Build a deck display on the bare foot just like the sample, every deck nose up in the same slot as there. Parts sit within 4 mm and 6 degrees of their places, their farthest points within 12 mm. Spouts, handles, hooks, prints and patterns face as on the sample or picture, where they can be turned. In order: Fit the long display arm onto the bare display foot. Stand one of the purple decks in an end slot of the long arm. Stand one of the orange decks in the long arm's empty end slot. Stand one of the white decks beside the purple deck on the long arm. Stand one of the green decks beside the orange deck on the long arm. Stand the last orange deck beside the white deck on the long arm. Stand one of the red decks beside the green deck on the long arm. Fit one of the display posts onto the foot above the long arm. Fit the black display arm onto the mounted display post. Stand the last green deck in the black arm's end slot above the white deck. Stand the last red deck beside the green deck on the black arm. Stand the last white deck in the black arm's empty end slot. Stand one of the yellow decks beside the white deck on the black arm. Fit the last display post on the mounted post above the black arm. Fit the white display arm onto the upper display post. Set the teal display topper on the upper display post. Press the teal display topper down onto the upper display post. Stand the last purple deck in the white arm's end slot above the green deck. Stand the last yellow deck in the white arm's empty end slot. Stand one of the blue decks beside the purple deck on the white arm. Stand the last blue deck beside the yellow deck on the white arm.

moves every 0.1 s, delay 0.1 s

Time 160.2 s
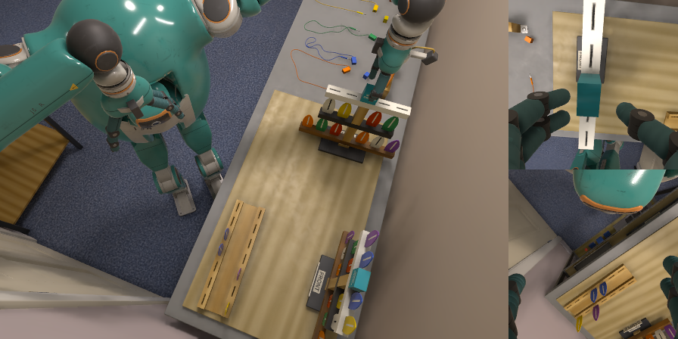C568 R442651333500600500582500558126t500425646i512574647m488574647e382606292 L569663368499600500470500405044t500531645i512470647m488470647e547619439

L466505457501481502500
L462513453500479503500e514519457
L461518452500479503500e510516455
L461520454500479502500e507518454
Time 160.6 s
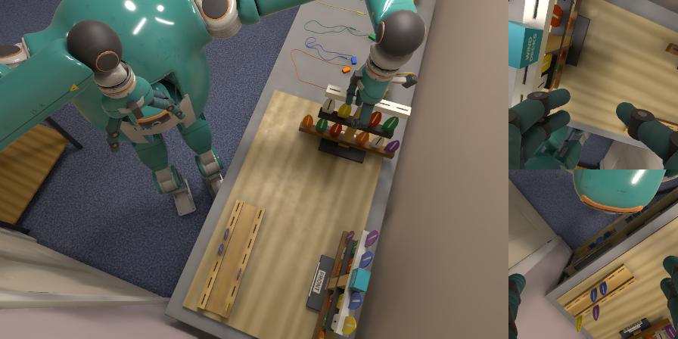C568 R442651333500600500582500558126t500425646i512574647m488574647e382606292 L554665348496600500498500400044t500531645i512470647m488470647e555627423

L462523454500478502500e504520455
L462524454500478503500e500518454
L462523454499479502500
L462524455499479502500
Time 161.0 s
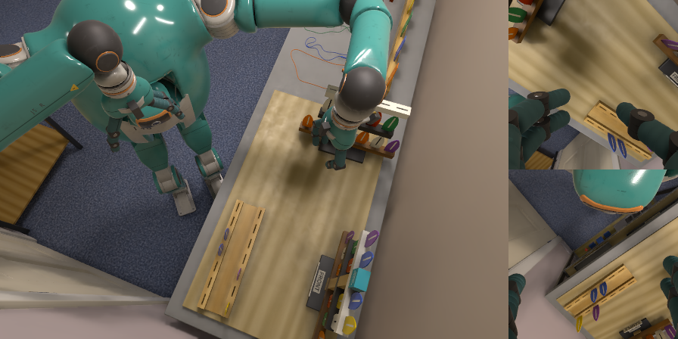C568 R442651333500600500582500558126t500425646i512574647m488574647e382606292 L537675327493600499530501405044t500531645i512470647m488470647e557635402

L462524455499479502500
L462524455498479502500
L462524455498479502500
L462524455499479501500
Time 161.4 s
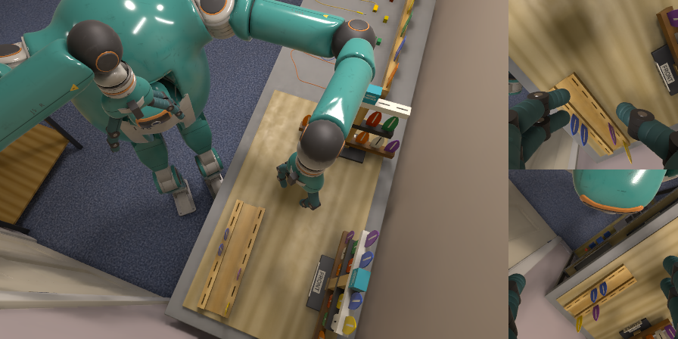C568 R442651333500600500582500558126t500425646i512574647m488574647e382606292 L520685307492600495558500419044t500531645i512470647m488470647e553642381

L462525456499479501500
L462525456498479502500
L462526456497479502500
L463526456497480501500
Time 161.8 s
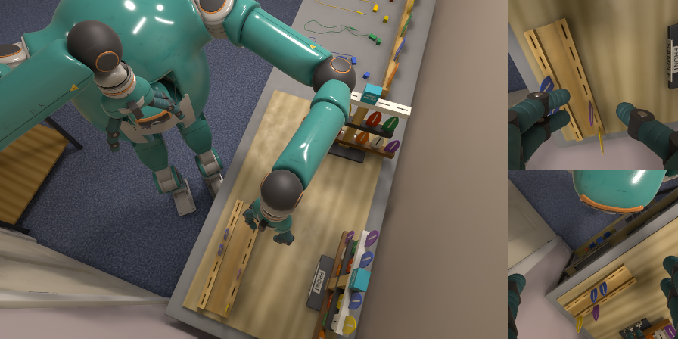C568 R442651333500600500582500558126t500425646i512574647m488574647e382606292 L504696287492599491581501441044t500531645i512470647m488470647e542648362

L464528457497480501500
L467530461497482501500
L479532475498488501500
L491530489498494500500
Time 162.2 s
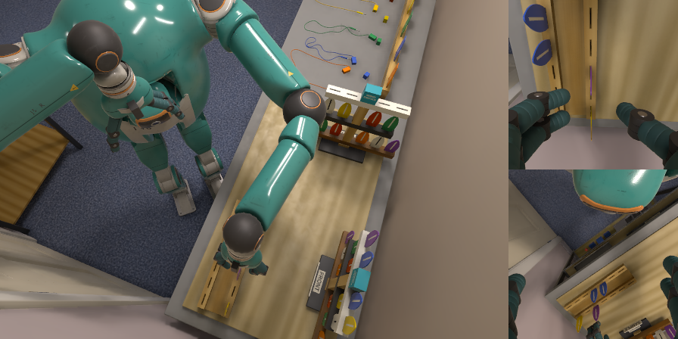C568 R442651333500600500582500558126t500425646i512574647m488574647e382606292 L488709269494599485594500465044t500531645i512470647m488470647e526654346

L499520497
hold
hold
hold
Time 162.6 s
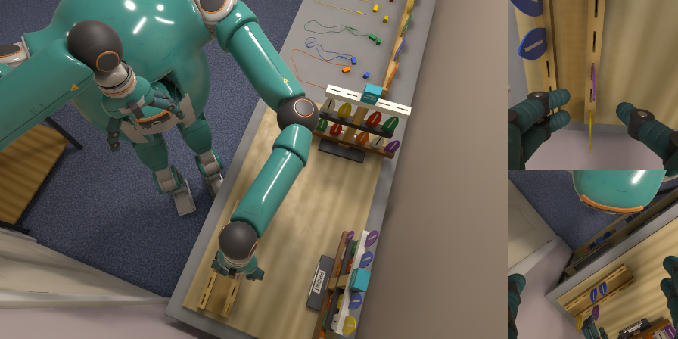C568 R442651333500600500582500558126t500425646i512574647m488574647e382606292 L488716268495599484595500468044t500531645i512470647m488470647e523659345

L499511500500501501500t500496500i500505500m500504500
L499522501t500495500m500505500
L499525501i500505500m500505500
L500522500t500496500i500505500m500505500
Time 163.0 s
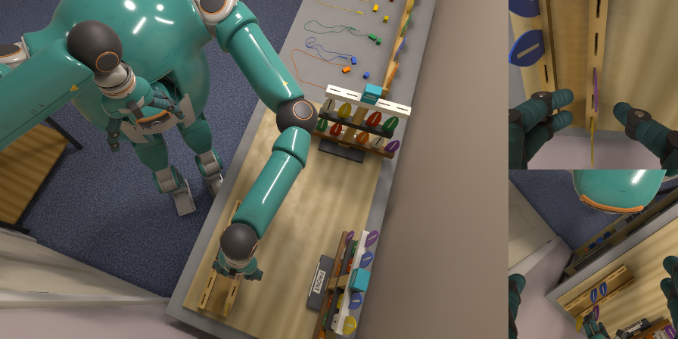C568 R442651333500600500582500558126t500425646i512574647m488574647e382606292 L487722268494599484595501467036t500527645i512474647m488474647e523661345

L500517500t500496500i500505500m500505500
L500511500t500496500i500505500m500505500
L500504500t500496500i500505500m500505500
L500501500t500496500i500505500m500505500
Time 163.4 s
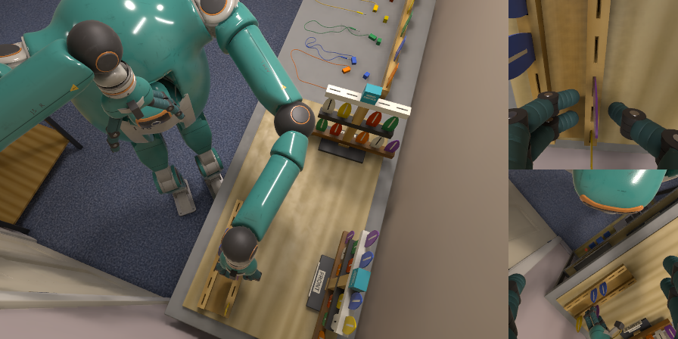C568 R442651333500600500582500558126t500425646i512574647m488574647e382606292 L487728268494598484595500467026t500522645i512480647m488479647e522665345

Lt500496500i500505500m500505500
Lt500496500i500506500m500505500
Lt500496500i500506500m500505500
Lt500496500i500506500m500505500
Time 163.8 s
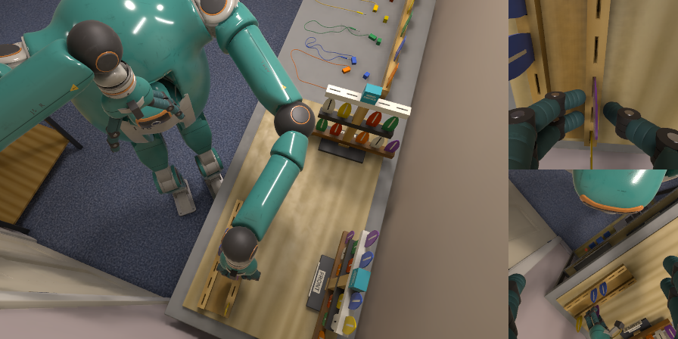C568 R442651333500600500582500558126t500425646i512574647m488574647e382606292 L487728268494598484595500467015t500518645i512486647m488485647e522665345

Lt500496500i500506500m500505500
Lt500496500i500506500m500505500
Lt500496500i500506500m500505500
Lt500496500m500505500
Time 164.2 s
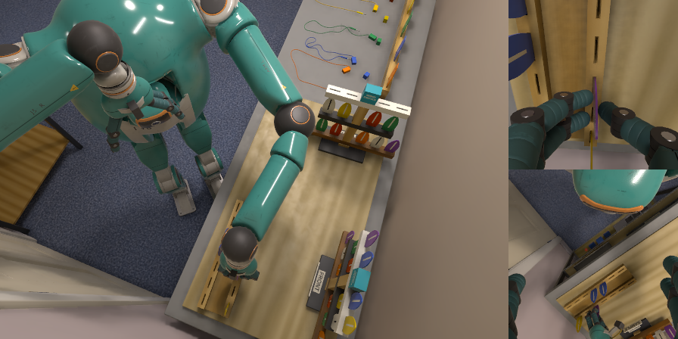C568 R442651333500600500582500558126t500425646i512574647m488574647e382606292 L487728268494598484595500467004t500513645i512493647m488491647e522665345

Lt500496501m500505500
L500498500t500499500i500502499m500501500
L500490500t500496498i500506497m500503498
L502479502t500491495i500510495m500507496
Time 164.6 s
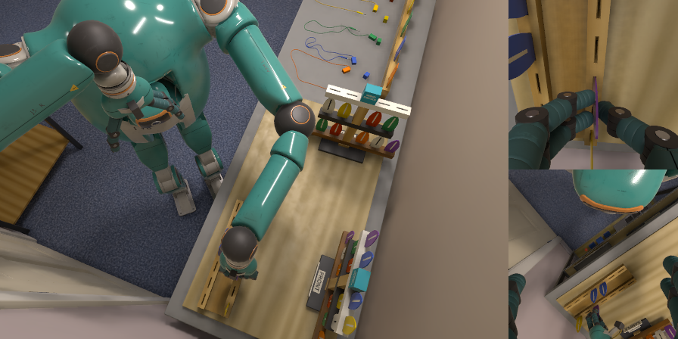C568 R442651333500600500582500558126t500425646i512574647m488574647e382606292 L487727268494598484595500467000t500511646i512494647m488494647e522665345

L511470510500496501500t500488494i500511495m500509496
L523467520500491501500m500508496
L534468529501486501500m500509496
L540470536501483501500
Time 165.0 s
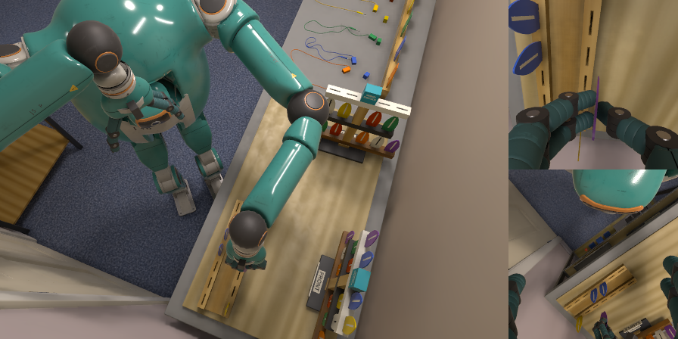C568 R442651333500600500582500558126t500425646i512574647m488574647e382606292 L494714274495598483597501476000t500509645i512496646m488495646e529659349

L543472538501481501500
L544473539501481501500
L545473539501481501500
L544474539501482501500
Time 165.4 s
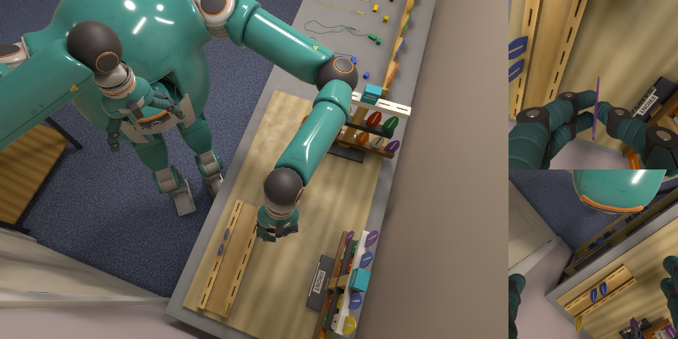C568 R442651333500600500582500558126t500425646i512574647m488574647e382606292 L513702291498598482600503505000t500509645i512496646m488495646e545653366

L544474539501482500500
L544474539501481500500
L544474538500481501500
L544474538500481501500
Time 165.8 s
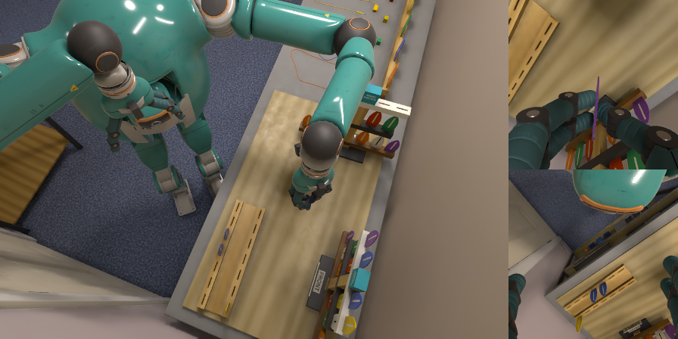C568 R442651333500600500582500558126t500425646i512574647m488574647e382606292 L533690309503598483594503533000t500509645i512496646m488495646e554645386

L544474539500481501500
L544474539500482501500
L544475539501482501500
L544475538501481500500
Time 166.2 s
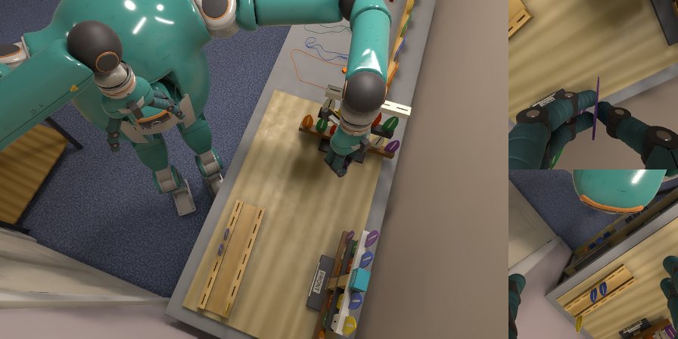C568 R442651333500600500582500558126t500425646i512574647m488574647e382606292 L552678326506598483581505559000t500509645i512496646m488495646e558636407

L544475538500481500500
L544475539500481501500
L545476540500481501500
L545477539500481500500
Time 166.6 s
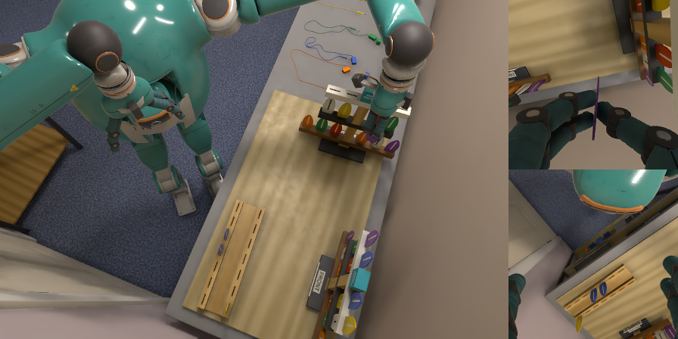C568 R442651333500600500582500558126t500425646i512574647m488574647e382606292 L572667344509599486560506580000t500509645i512496646m488495646e555628423

L543481538500482500500
L539486536500484500500
L528498525500488500500
L515508513500493500500
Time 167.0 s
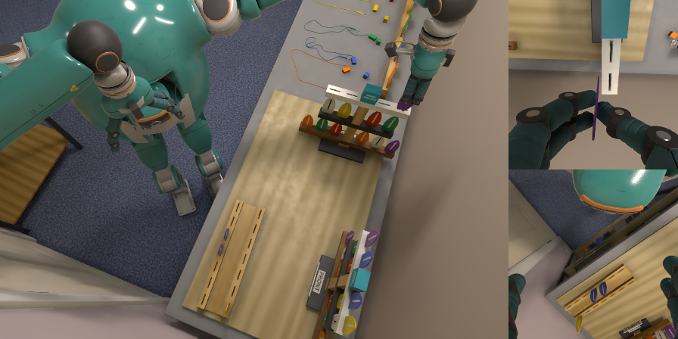C568 R442651333500600500582500558126t500425646i512574647m488574647e382606292 L590660360512599488538506592000t500509645i512496646m488495646e552623432

L506508505
L502503501
hold
hold
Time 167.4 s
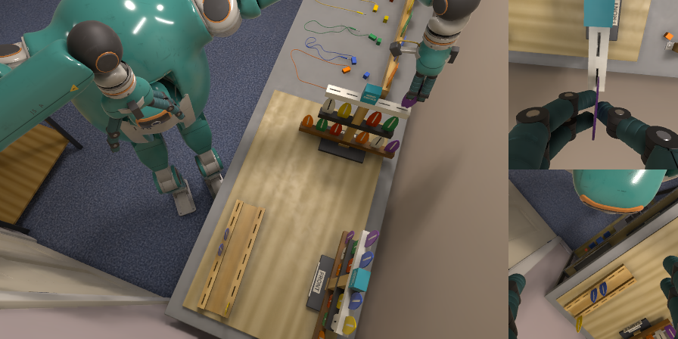C568 R442651333500600500582500558126t500425646i512574647m488574647e382606292 L592662363513599489534506594000t500509645i512496646m488495646e551622434

L499500500500499500500
L498500499500497500500
L497501499500495499500
L498503499500496499500
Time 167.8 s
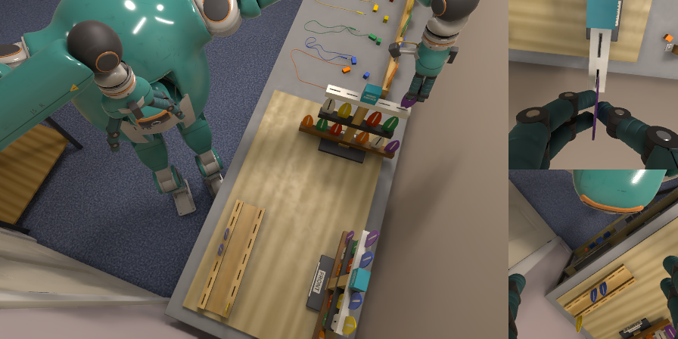C568 R442651333500600500582500558126t500425646i512574647m488574647e382606292 L592663362513599489531506595000t500509645i512496646m488495646e551622434

L499504500
L500505500
L500505500
L500505499
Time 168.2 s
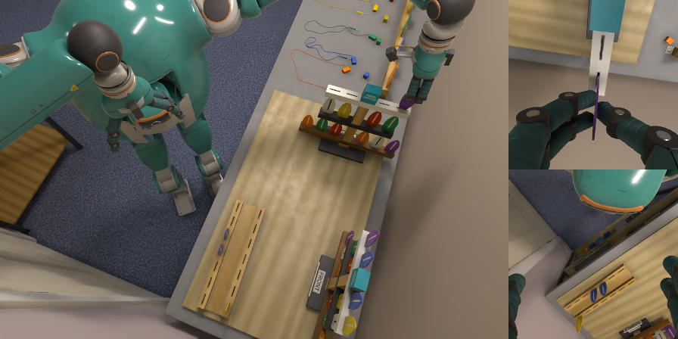C568 R442651333500600500582500558126t500425646i512574647m488574647e382606292 L591664362514598490529506596000t500509645i512496646m488495646e550622435

L500506499
L500506500t500488494
L500505500
hold
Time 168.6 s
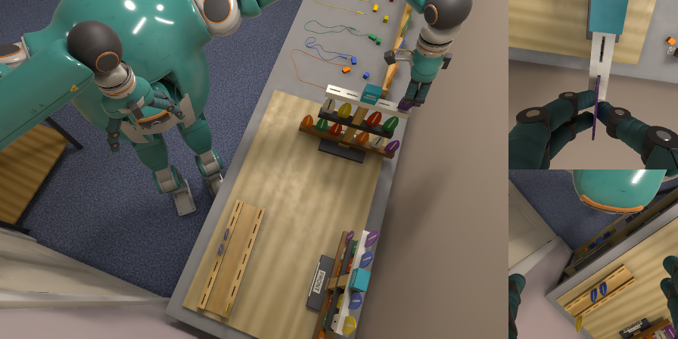C568 R442651333500600500582500558126t500425646i512574647m488574647e382606292 L591667362514598490529506596000t500509645i512496646m488495646e550622435

hold
hold
L500501500t500494497i500505498m500504498
Lt500501500i500501500m500501500
L500501500t500501500i500499500m500498500
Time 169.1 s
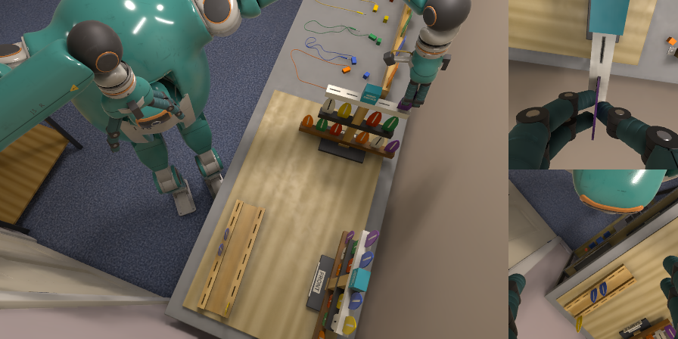C568 R442651333500600500582500558126t500425646i512574647m488574647e382606292 L591668362514598490529506596000t500510645i512496647m488495646e550622435

L500498500t500502500i500497500m500497500
L500487501t500503500i500496500m500496500
L499475500t500508500i500488500m500491500
L496470497500501499500t500510500i500486500m500488500
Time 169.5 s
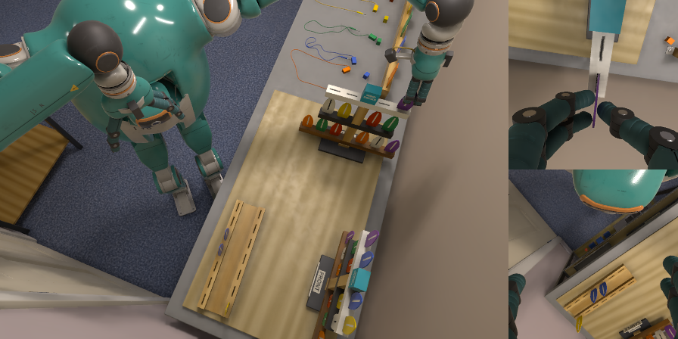C568 R442651333500600500582500558126t500425646i512574647m488574647e382606292 L591664362514598489529506596004t500513645i512493647m488491646e550622435

L491472491500504498500t500507500m500489500
L478485479499509497500
L465500467499513497500i500497500e505504485
L459510460500516497500e506506480
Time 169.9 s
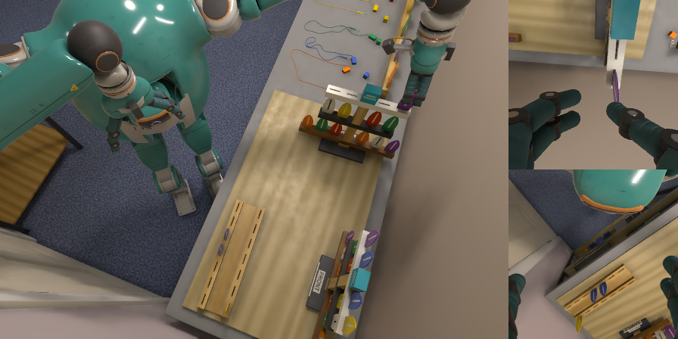C568 R442651333500600500582500558126t500425646i512574647m488574647e382606292 L584655355516598487538506592024t500521645i512480647m488480646e552623431

L458514457499517497500
L458518457499517497500
L458519458499517498500
L458520458499517498500
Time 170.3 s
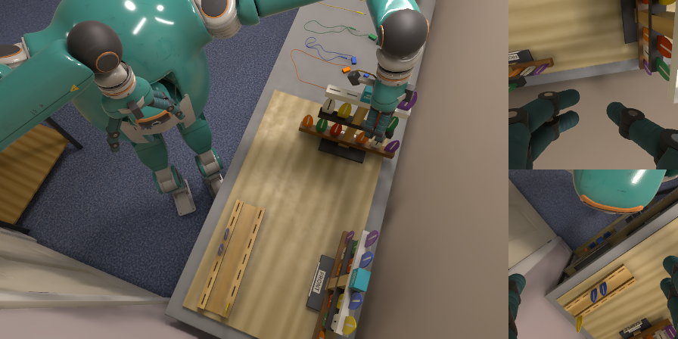C568 R442651333500600500582500558126t500425646i512574647m488574647e382606292 L566661336517597482561504579025t500521645i512479647m488479646e555627420

L459520458498517498500
L459520457498517498500
L459520457498517499500
L459521458498518499500
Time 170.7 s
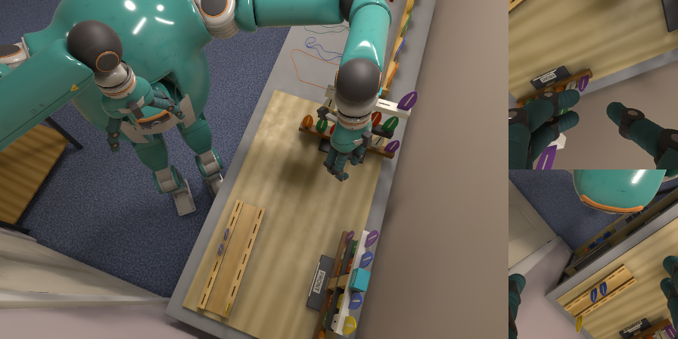C568 R442651333500600500582500558126t500425646i512574647m488574647e382606292 L547670317514596476579503561025t500521645i512479647m488479646e557634403

L459521458498517498500
L459521458497517498500
L460521458497517499500
L460521458498517499500e483512461
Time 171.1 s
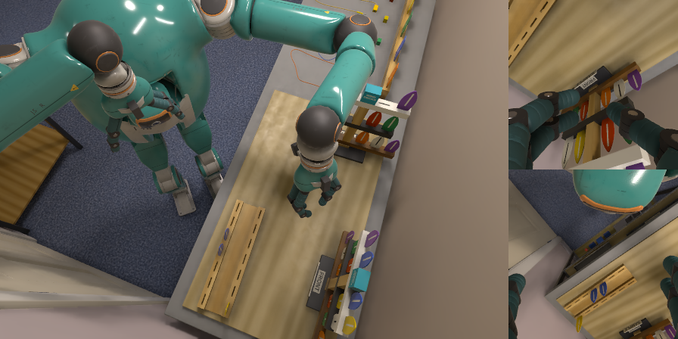C568 R442651333500600500582500558126t500425646i512574647m488574647e382606292 L529680298509595470593503538025t500521645i512479647m488479646e554642384

L459521458498517499500
L459521458497517499500
L460522458497517499500
L460521458497517499500
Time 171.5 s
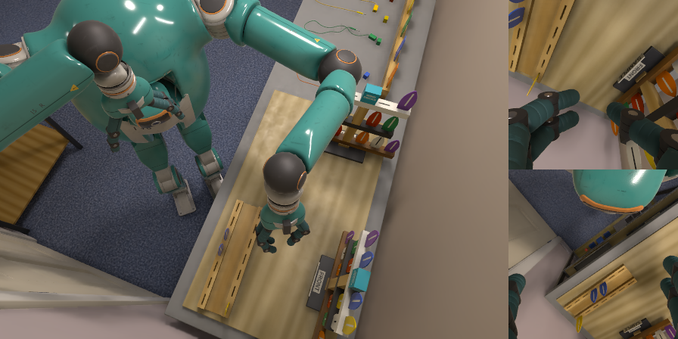C568 R442651333500600500582500558126t500425646i512574647m488574647e382606292 L511689279502594465599502512025t500521645i512479647m488479646e545648366

L459522458496517500500
L459523458496517500500
L460523459496517500500
L462525460496516500500
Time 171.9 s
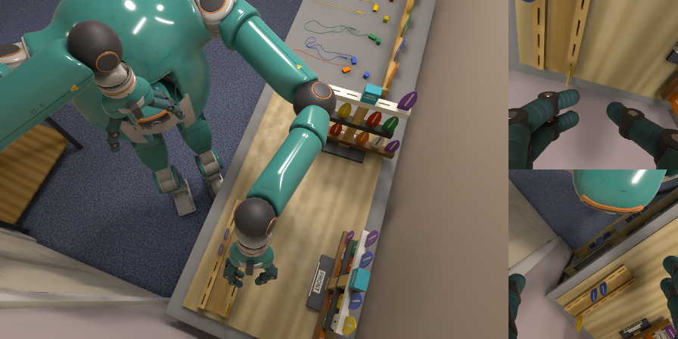C568 R442651333500600500582500558126t500425646i512574647m488574647e382606292 L493699260493592462599501486025t500521645i512479647m488479646e532654351

L466527464496514500500
L478530476496509500500
L491529489497504501500
L499519497
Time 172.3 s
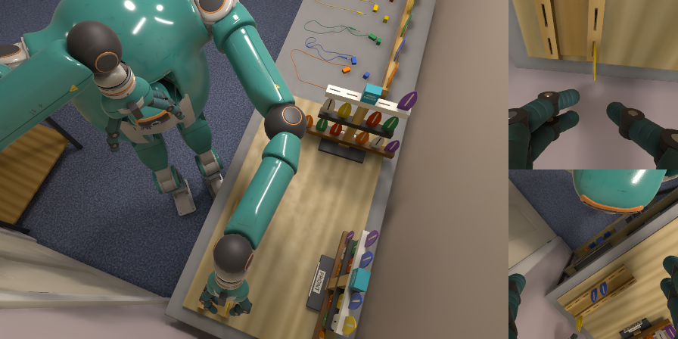C568 R442651333500600500582500558126t500425646i512574647m488574647e382606292 L480711247486590459595500468025t500521645i512479647m488479646e516659341

hold
hold
hold
L500513501500500499500t500497500i500505500m500503500
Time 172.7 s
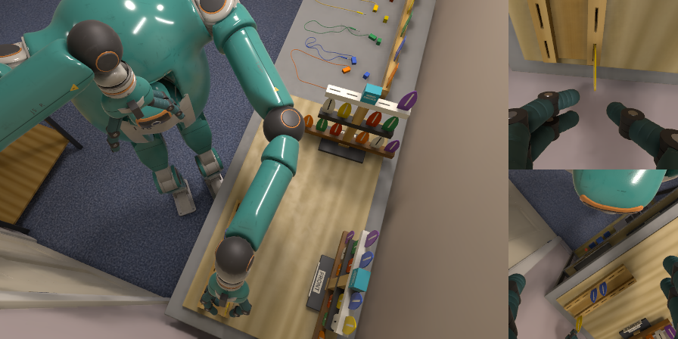C568 R442651333500600500582500558126t500425646i512574647m488574647e382606292 L480714246485590458595501468025t500521645i512479647m488479646e515662341

L500524502t500496500m500504500
L500528502i500505500
L500524500t500496501i500506500m500504501
L500519500t500496501i500505500m500504501
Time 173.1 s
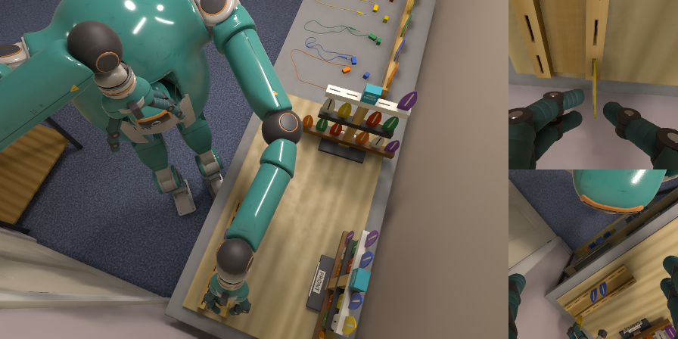C568 R442651333500600500582500558126t500425646i512574647m488574647e382606292 L480724247486590458595500468017t500518645i512484647m488482646e515666341

L500511500t500495500i500506500m500505500
L500505500t500494500i500506500m500506500
Lt500494500i500506500m500506500
Lt500495500i500506500m500506500
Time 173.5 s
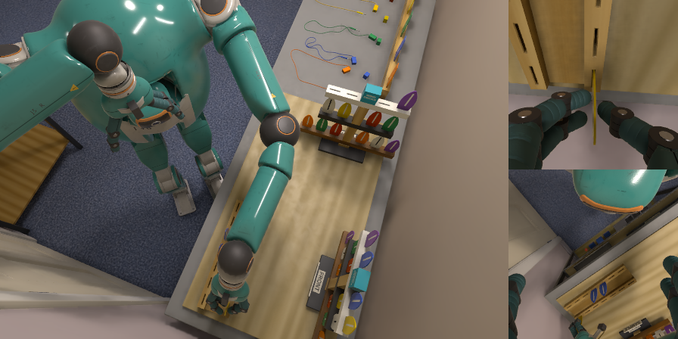C568 R442651333500600500582500558126t500425646i512574647m488574647e382606292 L480728247486590458595500468005t500512646i512491647m488488647e513669342

Lt500494500m500506500
Lt500497499i500503499m500502499
L500498500t500493496i500506496m500505497
L500490500t500489493i500510494m500508495
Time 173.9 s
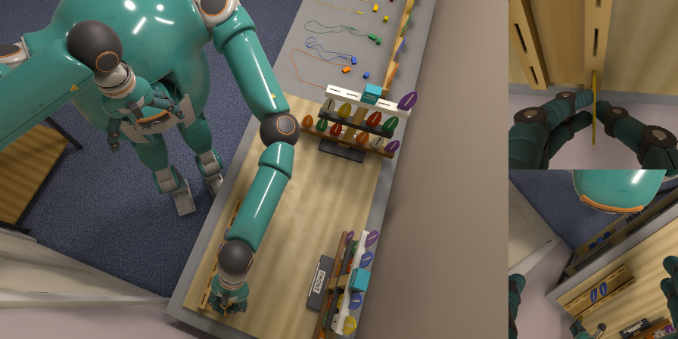C568 R442651333500600500582500558126t500425646i512574647m488574647e382606292 L480728247486590458595500468000t500509646i512493648m488492647e513669342

L501479502500501500500t500488494i500511495m500509496
L506470511500504500500
L513466523500508501500
L520466535500513501500
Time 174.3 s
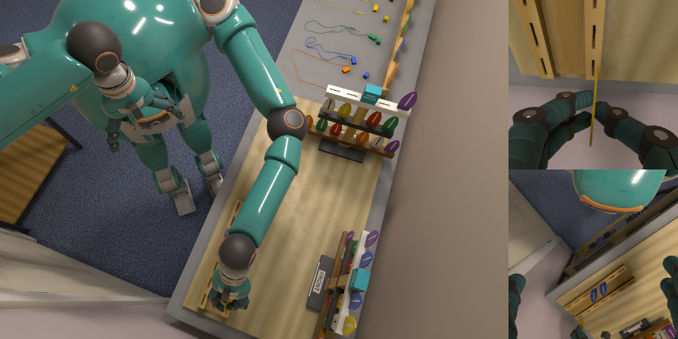C568 R442651333500600500582500558126t500425646i512574647m488574647e382606292 L482718250484590459593500464000t500507645i512494646m488493646e518665343

L524468544501516501500
L526469548501517501500
L526471548501517500500
L526472549501518500500
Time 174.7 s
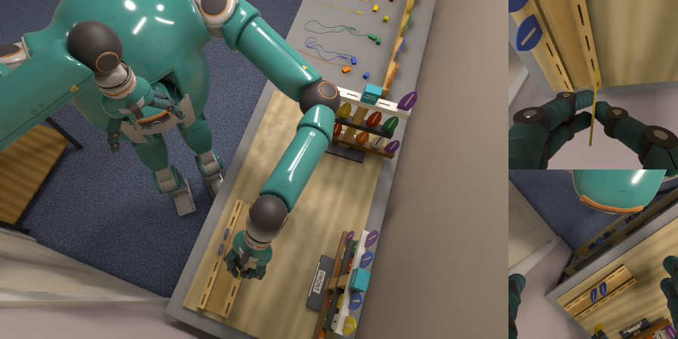C568 R442651333500600500582500558126t500425646i512574647m488574647e382606292 L492704270474590464583501444000t500507645i512494646m488493646e536660356

L527473550501518501500
L528474550501518501500
L528475550501519501500
L528476550501519501500
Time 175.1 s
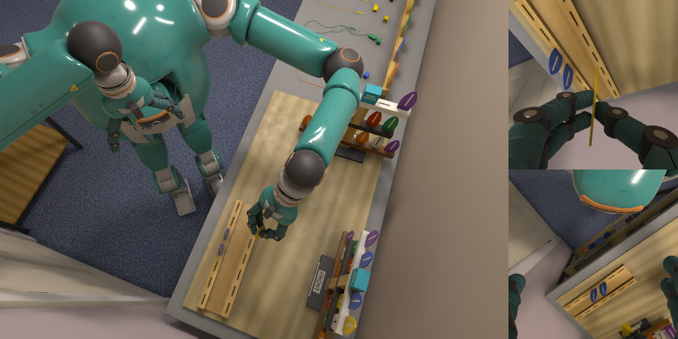C568 R442651333500600500582500558126t500425646i512574647m488574647e382606292 L503692292466590472565501424000t500507645i512494646m488493646e549655374

L529477550502519501500
L530477550502519500500
L530478549501519500500
L530478550501519501500
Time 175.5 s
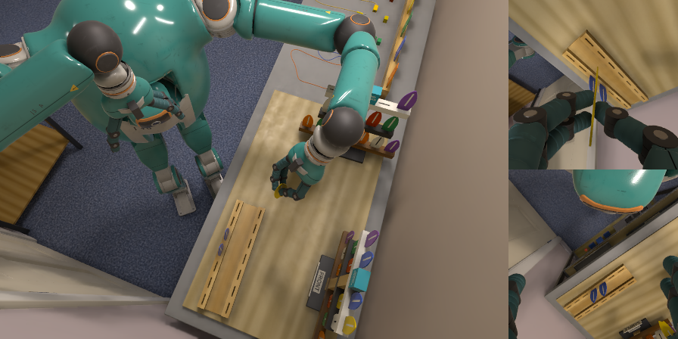C568 R442651333500600500582500558126t500425646i512574647m488574647e382606292 L516682314459590484541502409000t500507645i512494646m488493646e556649392

L530479550501519501500
L530479550501519500500
L530479550502519500500
L530479550502519500500
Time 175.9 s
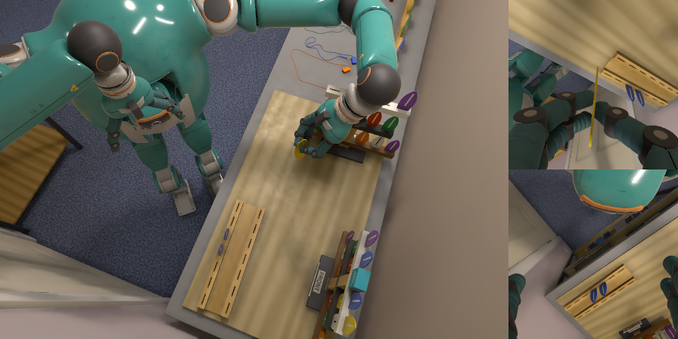C568 R442651333500600500582500558126t500425646i512574647m488574647e382606292 L529672337456590497514503401000t500507645i512494646m488493646e558641409

L530480550501519500500
L530480550501519500500
L528482547501518500500
L518488531501512501500
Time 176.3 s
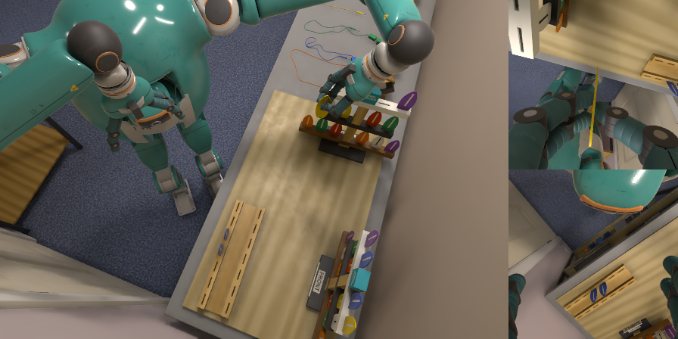C568 R442651333500600500582500558126t500425646i512574647m488574647e382606292 L542663359457590510486504401000t500507645i512494646m488493646e556633423

L508495514501505500500
L504498506501503500500
L504498505501502500500
L504498506501502500500
